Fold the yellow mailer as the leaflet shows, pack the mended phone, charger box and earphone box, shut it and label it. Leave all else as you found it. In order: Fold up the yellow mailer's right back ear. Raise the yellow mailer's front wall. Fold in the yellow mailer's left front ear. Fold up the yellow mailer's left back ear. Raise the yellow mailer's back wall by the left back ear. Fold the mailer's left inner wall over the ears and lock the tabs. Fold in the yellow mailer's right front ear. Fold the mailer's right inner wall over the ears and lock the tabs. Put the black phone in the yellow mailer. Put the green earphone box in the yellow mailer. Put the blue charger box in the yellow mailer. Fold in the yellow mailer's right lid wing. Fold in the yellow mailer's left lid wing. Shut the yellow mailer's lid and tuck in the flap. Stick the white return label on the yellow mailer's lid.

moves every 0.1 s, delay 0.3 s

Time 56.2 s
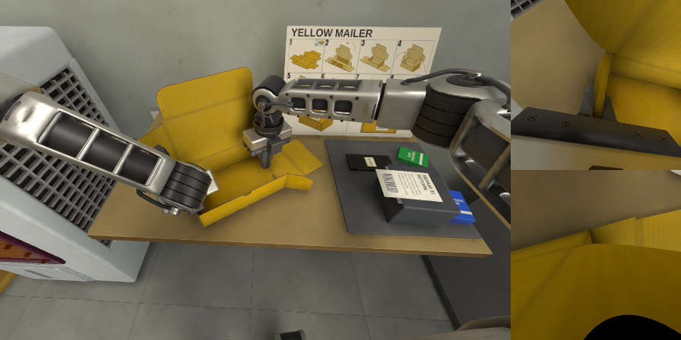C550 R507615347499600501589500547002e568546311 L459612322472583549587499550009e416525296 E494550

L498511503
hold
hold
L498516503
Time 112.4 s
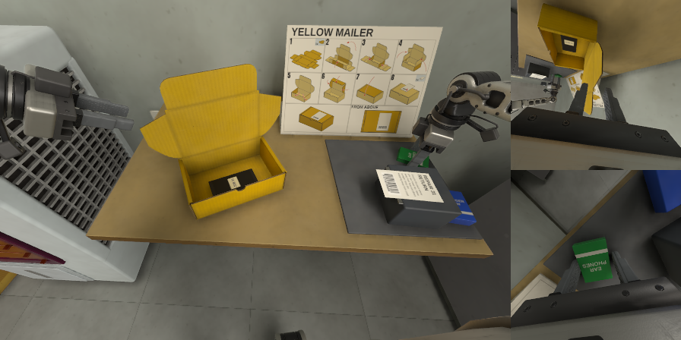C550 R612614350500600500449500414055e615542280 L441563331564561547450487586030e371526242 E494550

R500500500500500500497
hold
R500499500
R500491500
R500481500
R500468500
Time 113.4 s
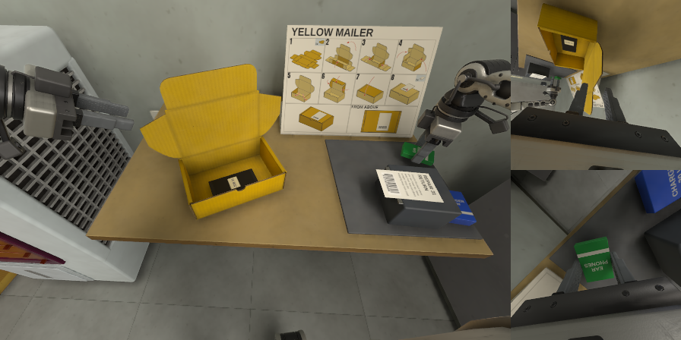C550 R612606350500600500449500414051e616540279 L441563331564561547450487586030e371526242 E494550

R500490500
hold
hold
hold
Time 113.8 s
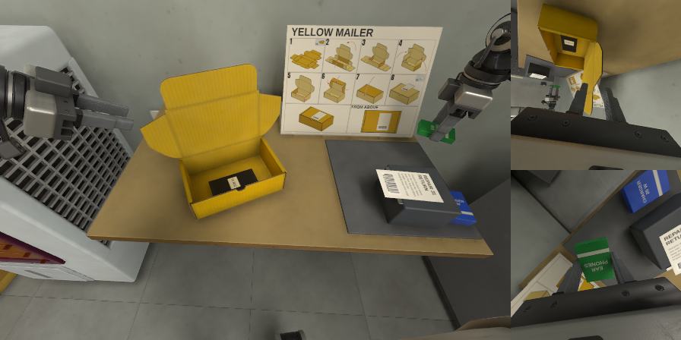C550 R612588350500600500449500414051e617535278 L441563331564561547450487586030e371526242 E494550

hold
R500501500
hold
R499501500
hold
R500500500
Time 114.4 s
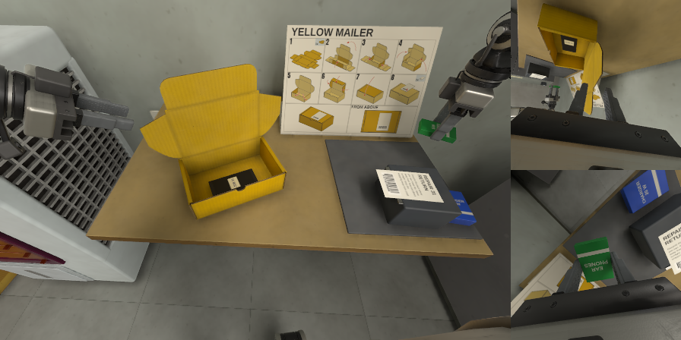C550 R612588350500600500449500414051e617535278 L441563331564561547450487586030e371526242 E494550

hold
R488500499500498500500
R467499499500494500500
R451499498500491500500e496497507
R447499498499490500500
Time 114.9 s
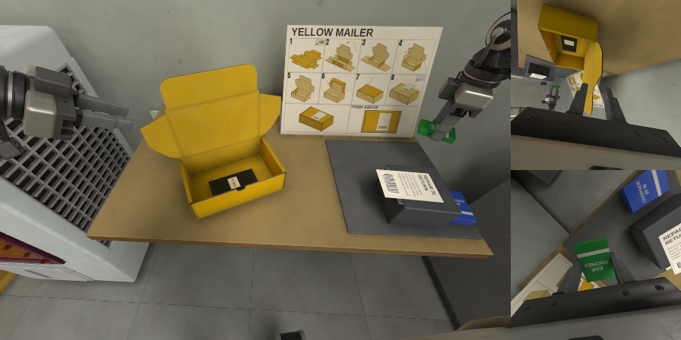C550 R612589350500600500449500414051e617535278 L441563331564561547450487586030e371526242 E494550

R447499498499490500500
R447500498500490501500
R447500497500490501500
R447499497500490500500
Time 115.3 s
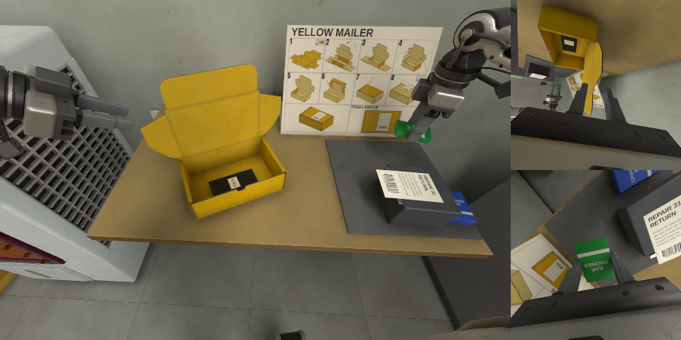C550 R594588350501600500459500409051e615535281 L441563331564561547450487586030e371526242 E494550

R447499498500490500500
R448500498500490501500
R448500497500490501500e477497521
R448500495500490500500e476497520
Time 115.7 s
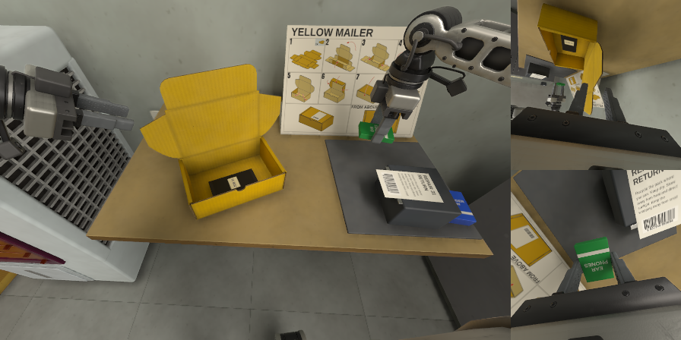C550 R570588349501600500473500404051e609535288 L441563331564561547450487586030e371526242 E494550

R447499493500490500500
R448500491500490500500
R449500489500490500500
R450502487500490500500
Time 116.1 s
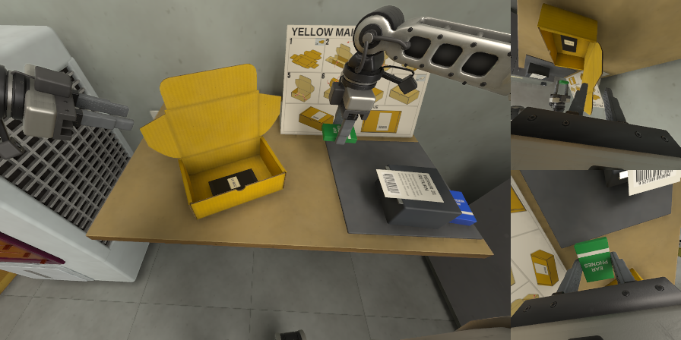C550 R547588347500600500488500401051e599534297 L441563331564561547450487586030e371526242 E494550

R450502485500490501500
R450502484500490501500
R450501483500490501500
R450502482500490500500
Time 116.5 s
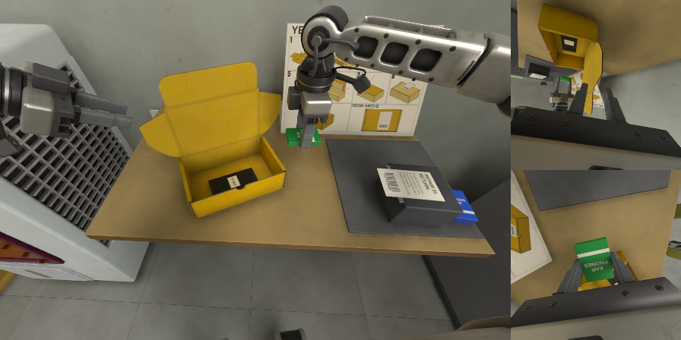C550 R525587343501600500504500400051e586534305 L441562331564561547450487585030e371526242 E494550

R451502482500490500500
R451502483500490500500
R451504483500490501500
R452509483500489501500
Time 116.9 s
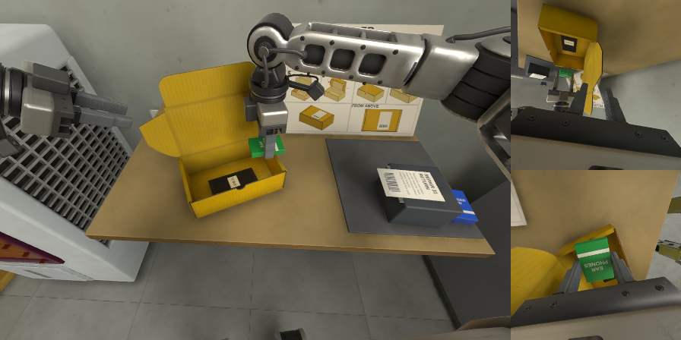C550 R503588335500600500519500402051e571535311 L441562331564561547450487586030e371526242 E494550

R463521487500491500500
R479537493
R492543497
R498536499
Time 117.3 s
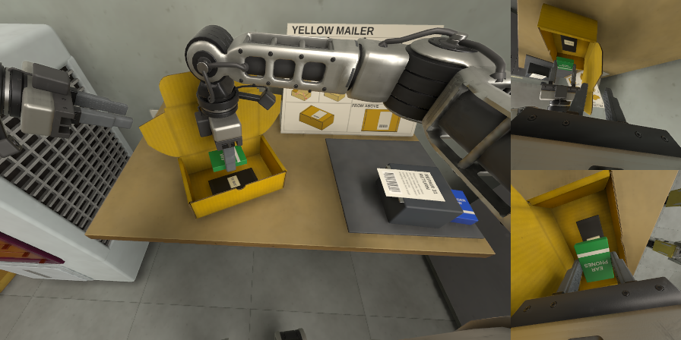C550 R482590328500600499534499406051e552536312 L441562331564561547450487585030e371526242 E494550

R500525500
R500518500
R500512500500500500511
R500506500
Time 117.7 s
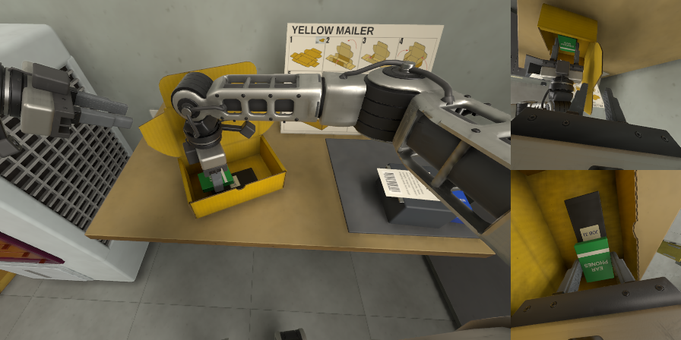C550 R476606326501600499537499407051e546544311 L441562331564561547450487586030e371526242 E494550

hold
hold
hold
hold
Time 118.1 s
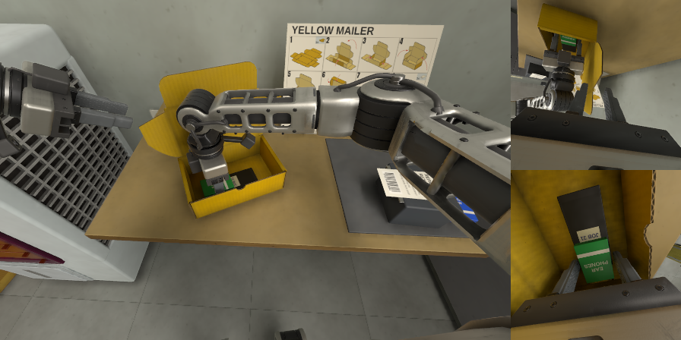C550 R476612326501600499538499407062e545547310 L441562331564561547450487586030e371526242 E494550

hold
hold
R501499500
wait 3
R500477500
R501454500500500500538
R506446497
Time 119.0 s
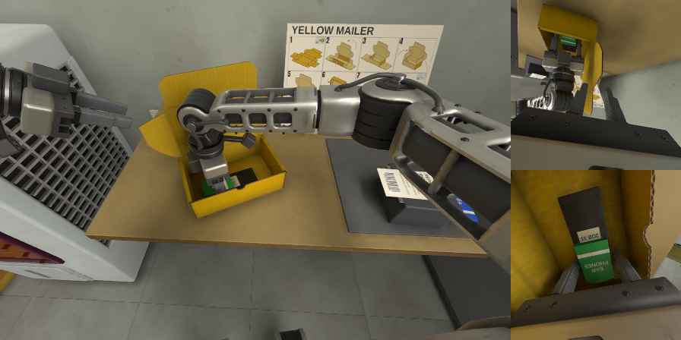C550 R476612326500600499537499407062e546547311 L441562331564561547450487586030e371526242 E494550

R515452496500501500500
R531469505500504500500
R545487515500506500500
R551496520500506500500
